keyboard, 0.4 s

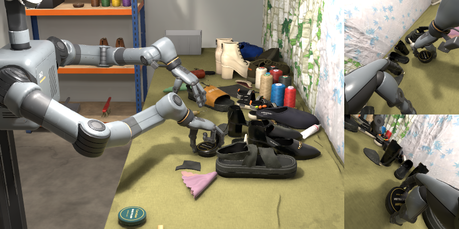R 110 768 1619, 15 99 3, 96 -16 22, 72, tips 17 3 124, 28 91 125, 6 91 124, -14 43 56. L 46 662 1798, -1 100 0, -92 -1 40, 96, tips 17 13 122, 29 -106 123, 6 -107 125, -13 -40 66. Camera 1538, -1 37 93, 100 2 0

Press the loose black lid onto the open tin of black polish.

R> d3 f2 w1 k1 j4 x15
